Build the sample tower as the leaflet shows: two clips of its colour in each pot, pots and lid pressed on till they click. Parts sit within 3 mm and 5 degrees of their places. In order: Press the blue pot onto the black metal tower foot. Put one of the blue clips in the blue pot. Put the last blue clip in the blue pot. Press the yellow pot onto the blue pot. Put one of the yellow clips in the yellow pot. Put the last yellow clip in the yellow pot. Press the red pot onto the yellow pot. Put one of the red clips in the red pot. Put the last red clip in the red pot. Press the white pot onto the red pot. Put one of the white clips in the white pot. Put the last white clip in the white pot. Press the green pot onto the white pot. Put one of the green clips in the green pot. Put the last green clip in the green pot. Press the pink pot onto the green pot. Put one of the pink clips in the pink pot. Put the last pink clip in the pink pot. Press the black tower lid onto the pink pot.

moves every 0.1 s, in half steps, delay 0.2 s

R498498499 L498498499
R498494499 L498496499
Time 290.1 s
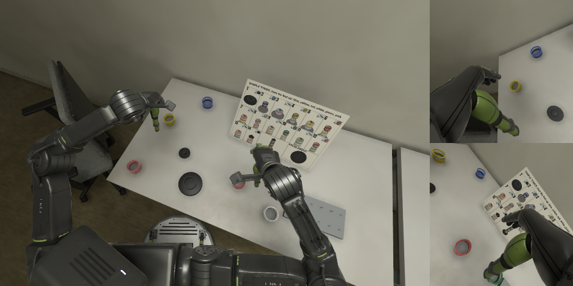C564 R536661303500600500501500600096t515488623i521606624m504606625r487607622l472604602e572655226 L451652350499600500499500400096t515512623i521394624m504394625r487393622l472396602e383633299

R498486499e500492500 L497488498e503488499
R497476498e501482503 L497476498e500476500
R497466498e501472503 L497466498e502466501
R498458499e500462500 L498458499e503462499
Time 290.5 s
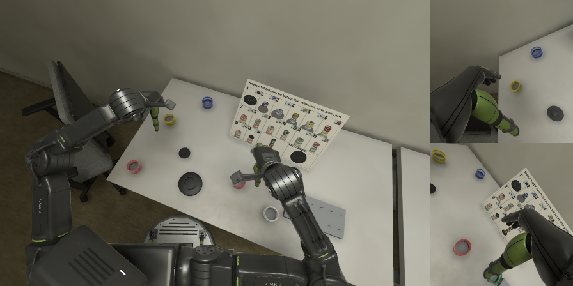C564 R537660303500600500501500600096t515488623i521606624m504606625r487607622l472604602e572654226 L451651350499600500500500400096t515512623i521394624m504394625r487393622l472396602e383632299

R498448499e498450496 L498450499e506456499
R498446499e499450497 L499446497e506454499
R497450498e500456500 L498450496e504454498
R497456498e500462500 L497456498e503458499
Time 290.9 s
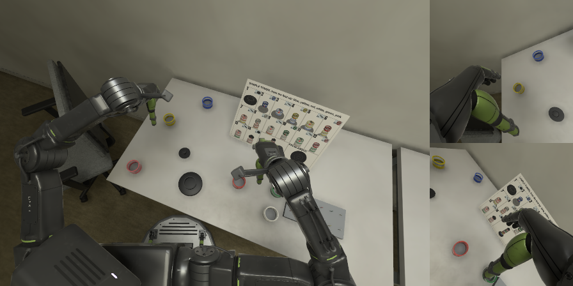C564 R537648303500600500501500600096t515488623i521606624m504606625r487607622l472604602e571641225 L451639350499600500500500400096t515512623i521394624m504394625r487393622l472396602e384621299

R498456499e500462500 L497458498e503460499
R498458499e501464503 L498460499e503460499
R497462498e502468504 L498462499e502462501
R497458498e502466501 L497460498e502460501
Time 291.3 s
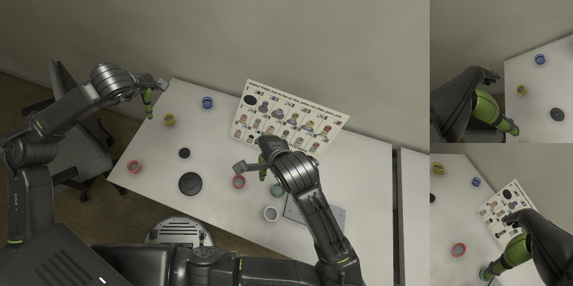C564 R537639303500600500501500600096t515488623i521606624m504606625r487607622l472604602e571632225 L451630350499600500500500400096t515512623i521394624m504394625r487393622l472396602e384612299

R497458498e502464501 L498460496e502460501
R497454498e500460500 L498454496e503458499
R498456499e502462501 L497456498e503458499
R498458499e502466501 L497458498e503460499
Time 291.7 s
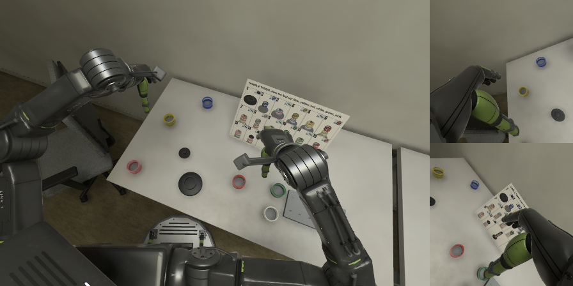C564 R536630303500600500501500600096t515488623i521606624m504606625r487607622l472604602e571623225 L451621350499600500500500400096t515512623i521394624m504394625r487393622l472396602e384603299

R497458498e502466501 L498460499e503462499
R498458496e502464501 L499460497e503460499
R498460496e502466501 L498460496e502460501
R497458498e502462501 L498456496e502460501
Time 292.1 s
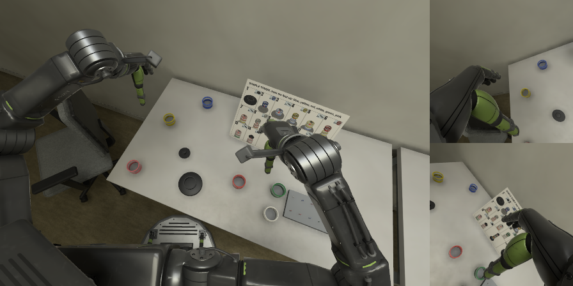C564 R536623303500600500501500600096t515488623i521606624m504606625r487607622l472604602e571617225 L451614350499600500500500400096t515512623i521394624m504394625r487393622l472396602e384597299

R497454498e500460500 L497454498e503458499
R497456498e502464501 L497458498e503460499
R498466496e504474505 L498466496e499464502
R499476497e505486508 L498476496e498472503
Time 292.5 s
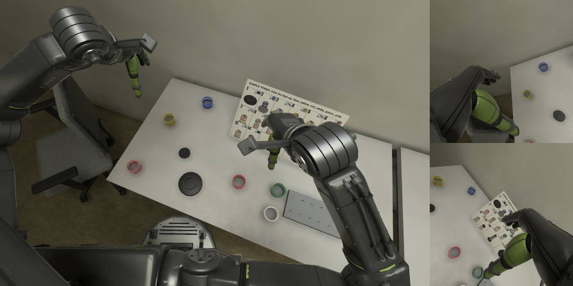C564 R536613303500600500501500600096t515488623i521606624m504606625r487607622l472604602e571606225 L451604350499600500500500400096t515512623i521394624m504394625r487393622l472396602e384585299

R498488499
hold
hold
hold
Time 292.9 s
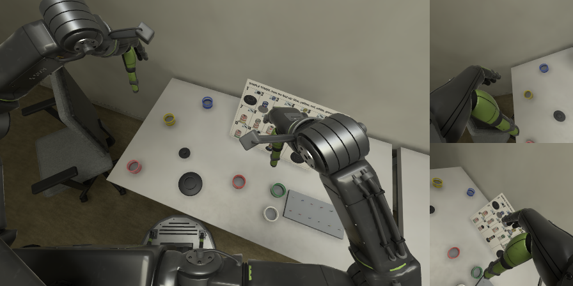C564 R537610303500600500501500600096t515488623i521606624m504606625r487607622l472604602e572604226 L451601350499600500499500400096t515512623i521394624m504394625r487393622l472396602e383582299

hold
hold
hold
L502500497499500494500
L509504494495500490500
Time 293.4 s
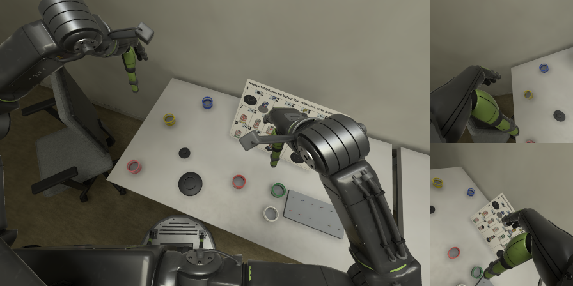C564 R537610303500600500501500600096t515488623i521606624m504606625r487607622l472604602e572604226 L451601350499600500500500400096t515512623i521394624m504394625r487393622l472396602e383582299

L515506491492502483500
L522508488489502477500e494510506
L527510486485500472500e492510505
L534508483480500464500e491516506
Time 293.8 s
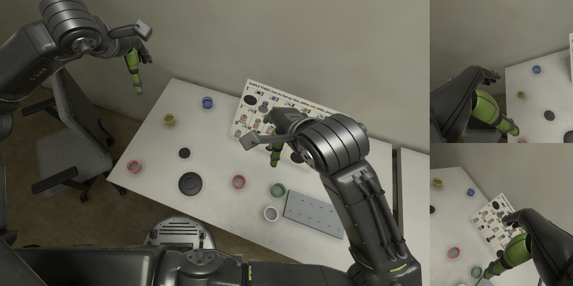C564 R537610303500600500501500600096t515488623i521606624m504606625r487607622l472604602e572604226 L454602348508600495498496400096t515512623i521394624m504394625r487393622l472396602e383584300

L540506477474500458500e489522510
L542502474470498453500e486526510
L544492471464494447500e484530511
L543482468457492443500e484536511
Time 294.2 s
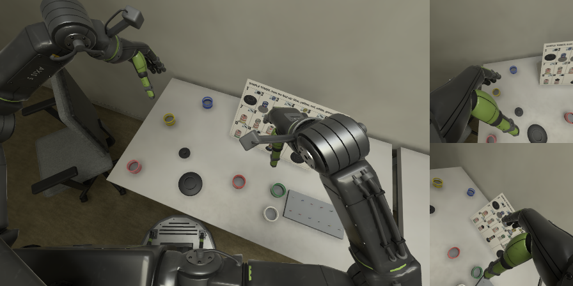C564 R537610303500600500501500600096t515488623i521606624m504606625r487607622l472604602e572604226 L465604343540589476495476403096t515512623i521394624m504394625r487393622l472396602e379588302

L540468466452490440500e482536510
L535456470444488435500e479542511
L526440476436486432500e478544510
L511428486429486433500e474546508
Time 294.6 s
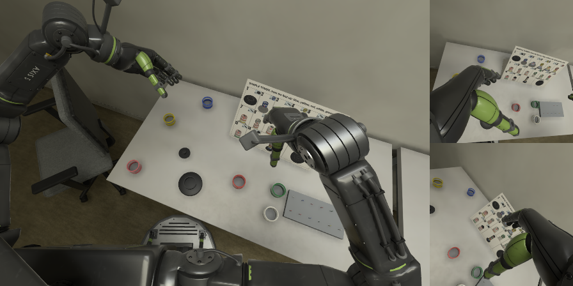C564 R537610303500600500501500600096t515488623i521606624m504606625r487607622l472604602e572604226 L476597335574549454484447417096t515512623i521394624m504394625r487393622l472396602e375596304

L498418496421486430500e475550506
L479408511412486429500e472550504
L460408527405486432500e475552503
L445408544397490432500e475554499
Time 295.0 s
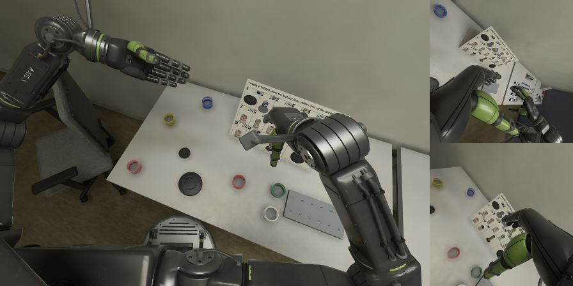C564 R537610303500600500501500600096t515488623i521606624m504606625r487607622l472604602e572604226 L478580334588487454461423449096t515512623i521394624m504394625r487393622l472396602e370604305

L432424557393496434500e478554498
L423436568387500435500e480546497
L425452572388508438500e483538497
L434478572384516440500e490540496
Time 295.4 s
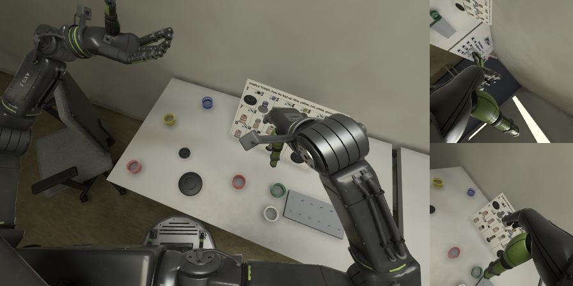C564 R537610303500600500501500600096t515488623i521606624m504606625r487607622l472604602e572604226 L466559347566425498425434507096t515512623i521394624m504394625r487393622l472396602e364615305

L447494566382524444500e495534497
L464510558381532445500e498524499
L486528545382538448500e502516501
L506540532382542451500
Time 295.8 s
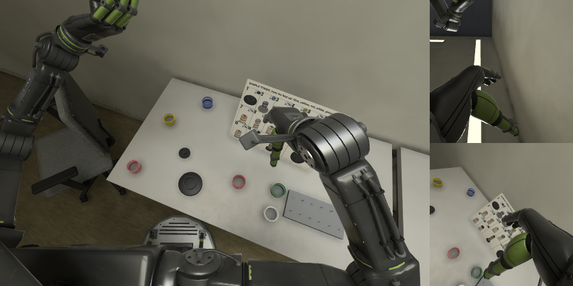C564 R537610303500600500501500600096t515488623i521606624m504606625r487607622l472604602e572604227 L452555366538432562414499552096t515512623i521394624m504394625r487393622l472396602e361622305

L521548520383544454500
L528562515382544455500
L527574510381538460500
R497498498 L513584510380526466500
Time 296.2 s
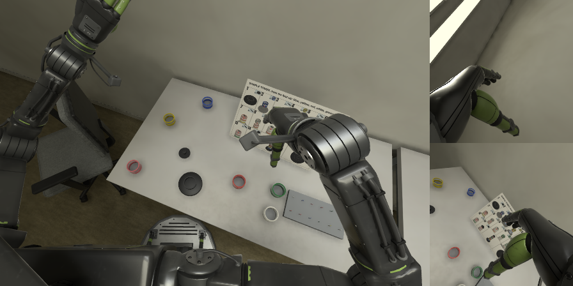C564 R537610303500600500501500600096t515488623i521606624m504606625r487607622l472604602e572603226 L455567374549490587444572540096t515512623i521394624m504394625r487393622l472396602e361625305

L484588514392510478500
L453592523408496490500e485514493
L423590530426484502500e476514490
L401582531442478514500e466504486
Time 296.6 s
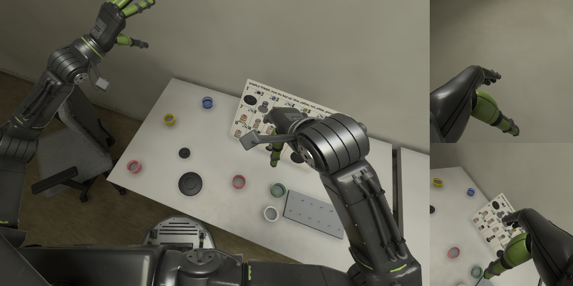C564 R537610303500600500501500600096t515488623i521606624m504606625r487607622l472604602e572604226 L454592378563550560464587465096t515512623i521394624m504394625r487393622l472396602e359627304

L382580528451474522500e464506485
L371572522460474527500e466506483
L365570513464476527500e467506485
L364562503469480528500e465508481
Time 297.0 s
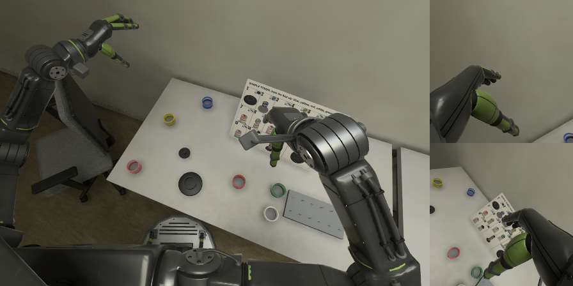C564 R536610303500600500501500600096t515488623i521606624m504606625r487607622l472604602e572604226 L433609384547575547464565433096t515512623i521394624m504394625r487393622l472396602e353628301

L368558494469482528500e468502483
L376550484470484526500e468500480
L385544476472488523500e471500482
L398538470474490519500e474504482
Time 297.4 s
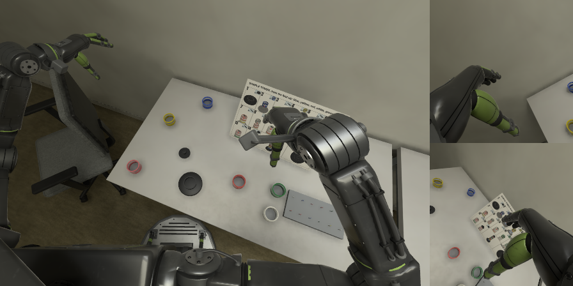C564 R536610303500600500501500600096t515488623i521606624m504606625r487607622l472604602e572604226 L399625383521593529466535413096t515512623i521394624m504394625r487393622l472396602e343630296

L407532468475492518500e479502485
L419526467479494515500e481502486
L433520468481494512500e482500487
L445516471482496510500e489500491
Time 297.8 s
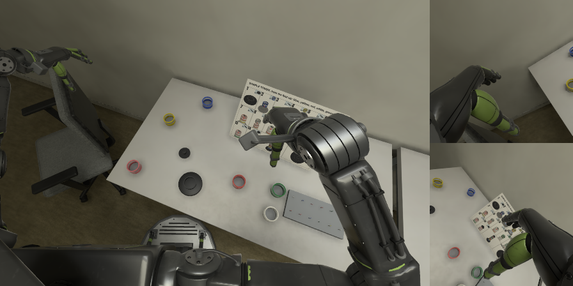C564 R536610303500600500501500600096t515488623i521606624m504606625r487607622l472604602e572604226 L380632378509599514468516407096t515512623i521394624m504394625r487393622l472396602e339631293

L455512474486498508500e493502493
L466508479490498505500
L476506485492498505500
L486502492
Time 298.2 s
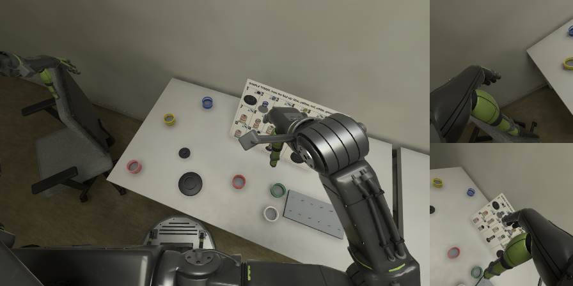C564 R536610303500600500501500600096t515488623i521606624m504606625r487607622l472604602e572604226 L369636372502600503470503405096t515512623i521394624m504394625r487393622l472396602e336631290

hold
L498498496
hold
hold
hold
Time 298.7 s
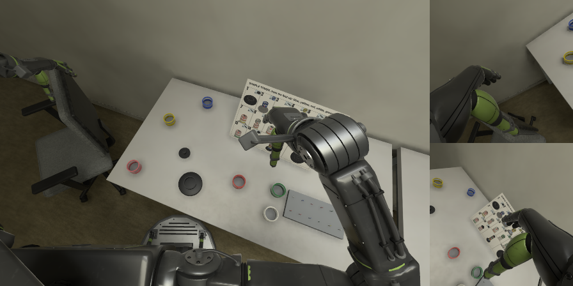C564 R536610303500600500501500600096t515488623i521606624m504606625r487607622l472604602e572604226 L366637370500600500470500404096t515512623i521394624m504394625r487393622l472396602e334631289

hold
hold
L498496496
hold
hold
L499498497
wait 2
Li501500500r500508501l500502501
Li502500500m501500500r500538496l502520507
Li502500500m502500500r502563471l505551498
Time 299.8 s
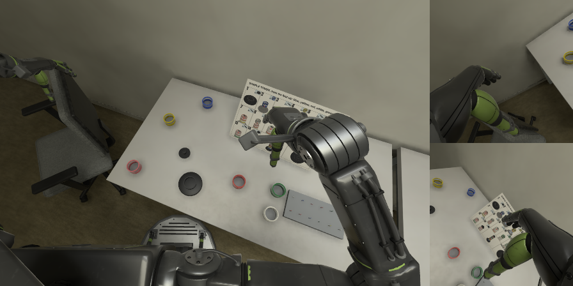C564 R536610303500600500501500600096t515488623i521606624m504606625r487607622l472604602e572604226 L366637370500600500470500404096t515512623i521394624m504394625r487393622l472396602e334631289

Lm502500500r502552450l507561471
Lr502524452l505540452
Lr501504474l502513463
Ll500499483
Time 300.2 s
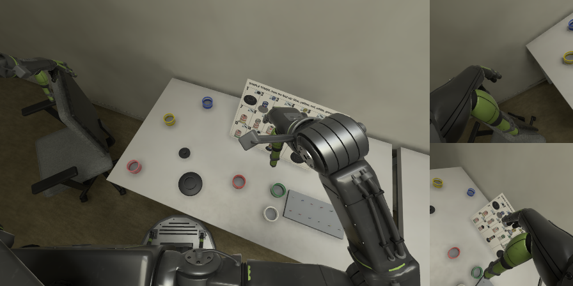C564 R536610303500600500501500600096t515488623i521606624m504606625r487607622l472604602e572604226 L366637370500600500470500404096t515512623i523394624m506394625r489456593l477449599e334631289

Ll500499496
Lr500500499
R503504502502502501500 Ll500500499
R510512514503506502500
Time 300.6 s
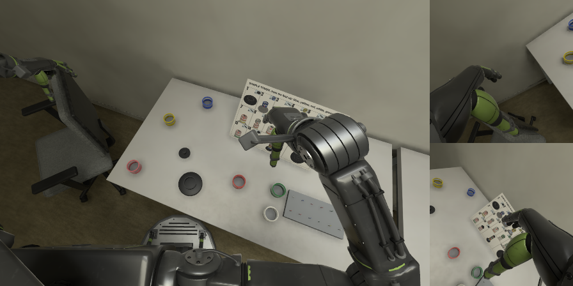C564 R536610303500600500501500600096t515488623i521606624m504606625r487607622l472604602e572604226 L366637370500600500470500404096t515512623i523394624m506394625r490460567l478461561e334631289

R519522526504508505500e504524509
R523532535506510506500e505536515
R522540544509510505500e506546525 Ll501500500
R517548553509510505500e502554532
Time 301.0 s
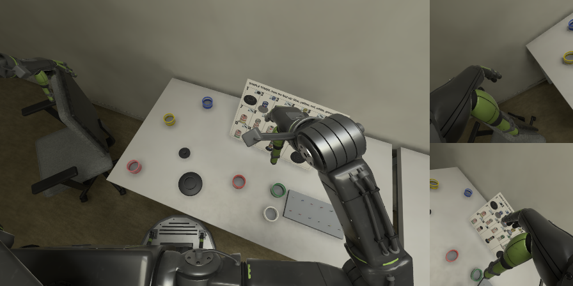C564 R539613306498600502505498600096t515488623i521606624m504606625r487607622l472604602e573608228 L366637370500600500470500404096t515512623i523394624m506394625r490460566l478461560e334631289

R507552561510508504500e501556540
R496554568509506501500e495554551
R482548571511504497500e490548558
R470544571510502495500e487544560
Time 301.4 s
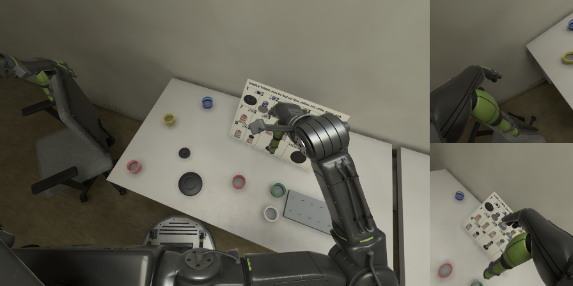C564 R543625320494599509513492599096t515488623i521606624m504606625r487607622l472604602e573622237 L366636370500600500470500404096t515512623i523394624m506394625r490460566l479461560e334631289

R463536564509498494500e483536562
R457526558511496493500e481524557
R459518548510496492500e483520551
R466510536509496494500e485510540
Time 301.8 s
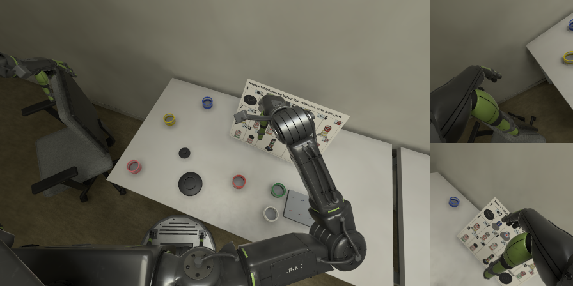C564 R537634336498599515512485598096t515488623i521606624m504606625r487607622l472604602e569630250 L366637370500600501470500404096t515512623i523394624m506394625r490460566l479461560e334631289

R476504523508498495500e489504526
R486502510504498498500
hold
hold
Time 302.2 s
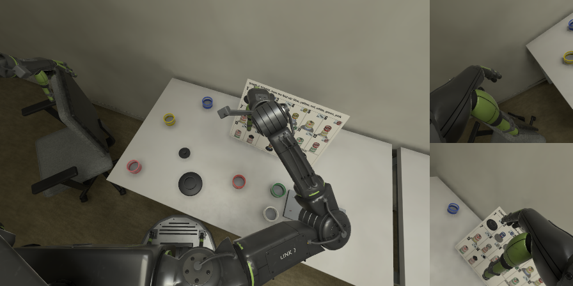C564 R531637344502598520510480597096t515488623i521606624m504606625r487607622l472604602e568631256 L366637370500600500470500404096t515512623i523394624m506394625r490460566l479461560e334631289

hold
hold
hold
hold
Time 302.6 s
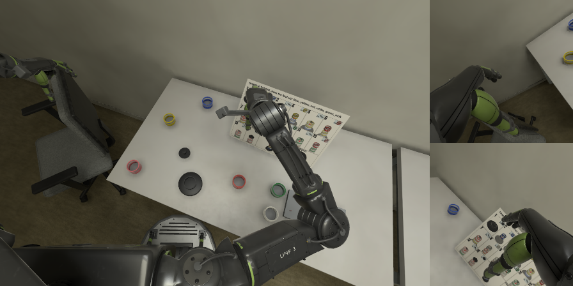C564 R530637344502598521509479597096t515488623i521606624m504606625r487607622l472604602e567631256 L366637370500600500470500404096t515512623i523394624m506394625r490460566l479461560e334631289

R498496496
R499494494
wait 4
Ri498500500m500487500r500495501
Ri496500500m500461491r500472499l501485506
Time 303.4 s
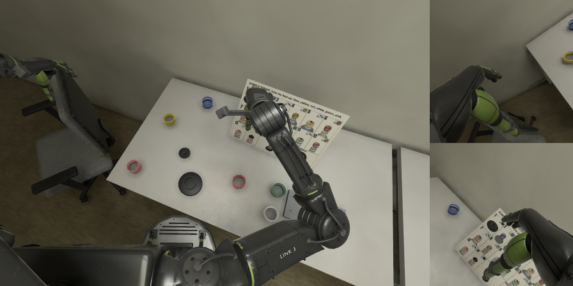C564 R530637344502598520509479597096t515488623i521606624m504606625r487607622l472604602e567631256 L366637370500600500470500404096t515512623i523394624m506394625r490460566l479461560e334631289

Ri495500500m501444468r501440477l505454502
Rm502455454r502443452l507438477
Ri498500500m502479461r505469448l506455454
Rr502494470l504484459
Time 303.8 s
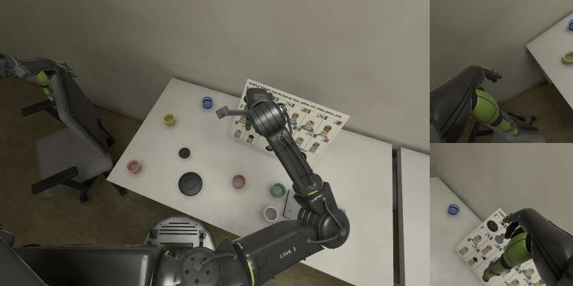C564 R530637344502598520509479597077t515488623i517605624m505555604r485556609l473569608e567631256 L366637370500600500470500404096t515512623i523394624m506394625r490460566l479461560e334631289

Rr500499493l500499480
Rr500500498l501500497
Rr500500498l501500497 B500500498
B502499490
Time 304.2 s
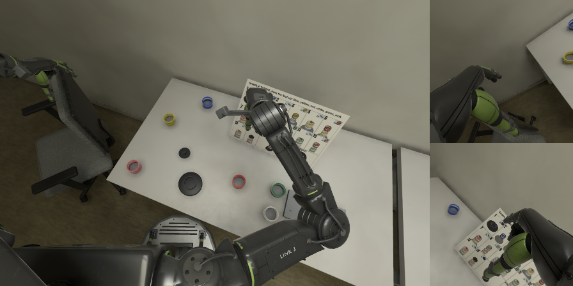C564 R530637344502598520509479597072t515488623i515606624m506544575r490540569l478538562e567631256 L366637370500600500470500404096t515512623i523394624m506394625r490460566l479461560e334631289

Rl500500498 B505498478
B508496464
B511495452
Rl500501500 B513494443
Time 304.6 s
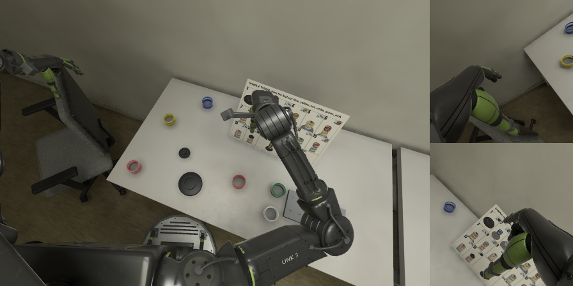C564 R536636341503598520513479597072t515488623i515606624m506544575r490540567l479539560e569631253 L373636374500600501466501406096t515512623i523394624m506394625r490460566l479461560e337631293

B515493435
B516492428
B517491425
B516491426
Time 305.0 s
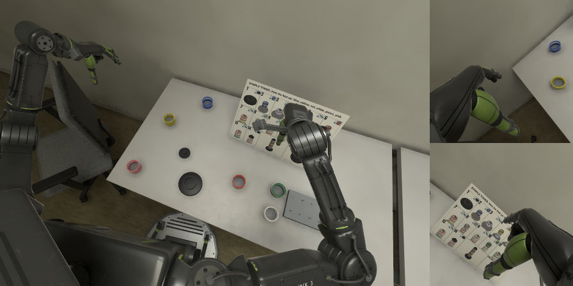C564 R563637325507598519533479592072t515488623i515606624m506544575r490540567l479539560e577631230 L412637392500600500447500415096t515512623i523394624m506394625r490460566l479461560e360631321

L500496496500500500500 B516491427
B515492431
B514494440
L497498498500500500500 B512495448
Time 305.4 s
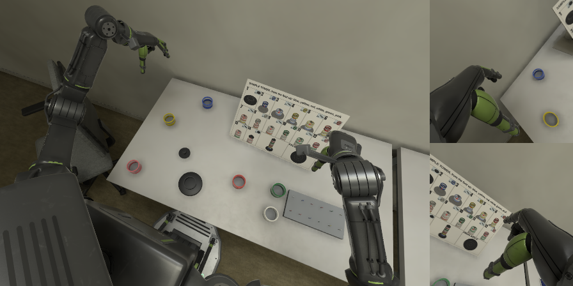C564 R586637304510598518551479584072t515488623i515606624m506544575r490540567l479539560e580631211 L450637400500600500431500427096t515512623i523394624m506394625r490460566l479461560e382631339

B509495459
L494498499 B506497470
B503498484
hold
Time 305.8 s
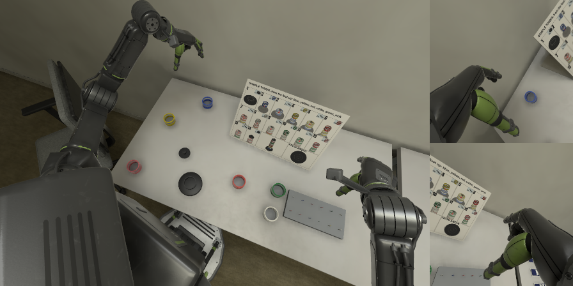C564 R599637286513598516563479575072t515488623i515606624m506544575r490540567l479539560e580631194 L479637401500600500421500438096t515512623i523394624m506394625r490460566l479461560e405631352

hold
hold
hold
hold
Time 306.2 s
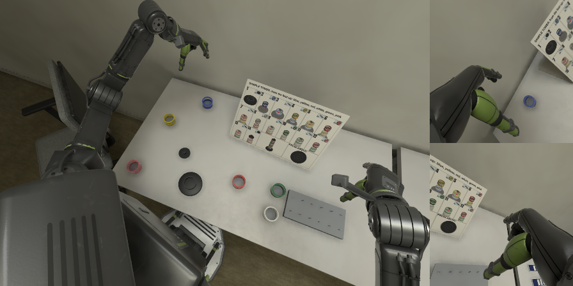C564 R600636284513598516564479574072t515488623i515606624m506544575r490540567l479539560e580631190 L482636400500600500420500440096t515512623i523394624m506394625r490460566l479461560e409631353

hold
hold
hold
hold
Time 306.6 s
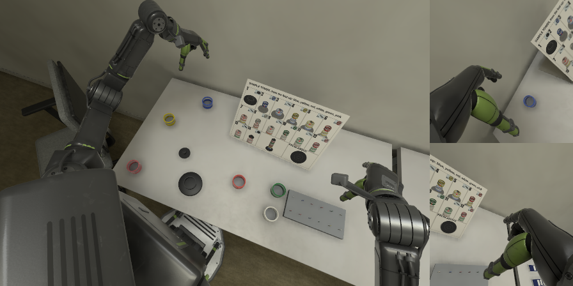C564 R601637284513598516564480574072t515488623i515606624m506544575r490540567l479539560e580631191 L482637400500600500420500440096t515512623i523394624m506394625r490460566l479461560e409631353

hold
R497532498499496502500t500510502i500490502 L503532507500498500500
R495566497495490504500t500512502i500489502 L508566514500494500500
R492590498494488506500t500513501i500486501 L513592517500492500500
R492598498495488504500t500510500i500489500 L515598521500492500500
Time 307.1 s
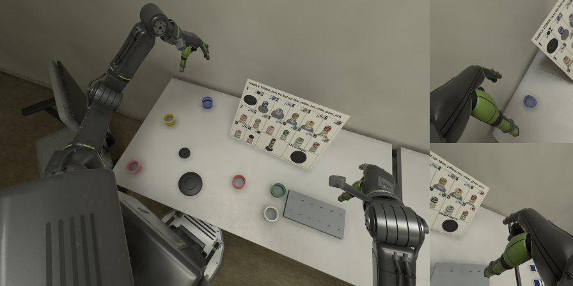C564 R600642284512598515562481576063t515493624i515599625m506544575r490540567l479539560e579632189 L483642401500600500421500439096t515512623i523394624m506394625r490460566l479461560e409632353

R492604498493486503500t500509499i500490499 L514604523500492500500
R492604498492486505500t500509500i500490500 L512604522501490498500
R492602498492486505500t500510500i500488500 L512604522501490498500
R492606498492486505500t500511500i500488500 L514606523502492501500
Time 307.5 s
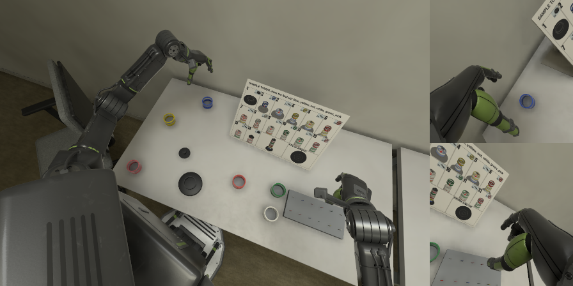C564 R599664284507599511555487583042t515507625i515584625m506544575r490540567l479539560e577634183 L486664406500600499425499434096t515512623i523394624m506394625r490460566l479461560e410642351

R492604498493486503500t500509500i500495500 L514604523502492501500
R492604498493486503500t500509500i500495500 L513604520501490498500
R492604498493486503500t500501499i500494499m500500499r500500499l500500499 L510604518501490498500
R495600497493486503500t500503500i500497500l501500500 L509602515503492499500
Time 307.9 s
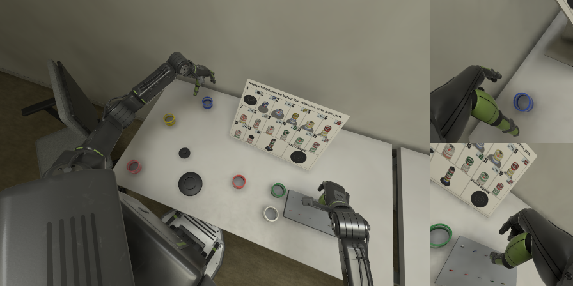C564 R597691283502600505544495589023t515520625i515573626m506544575r490540567l479539560e575642183 L490690412500600499430499428096t515512623i523394624m506394625r490460566l479461560e415653347

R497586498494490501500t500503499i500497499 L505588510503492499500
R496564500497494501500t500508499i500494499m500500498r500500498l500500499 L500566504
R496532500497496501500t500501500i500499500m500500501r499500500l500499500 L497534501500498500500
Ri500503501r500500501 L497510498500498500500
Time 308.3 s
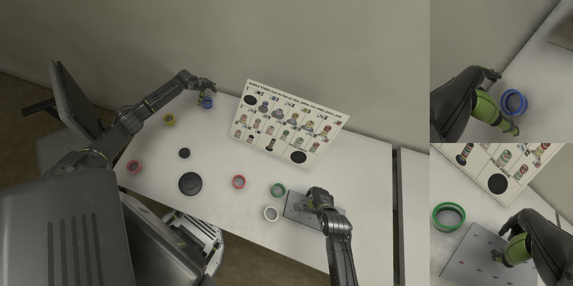C564 R597708283500600501538499593017t515524624i516568625m507543574r490540566l479539560e573648185 L492708414500600500434500425096t515512623i523394624m506394625r490460566l479461560e419658344

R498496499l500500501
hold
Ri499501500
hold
